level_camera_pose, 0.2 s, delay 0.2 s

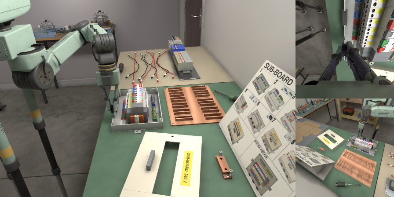R -171 453 814, 0 99 -11, 100 0 3, 12. Base. Camera 527, -3 47 88, 100 6 0
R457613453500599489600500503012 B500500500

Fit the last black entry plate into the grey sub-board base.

R457615454500599490600501503000
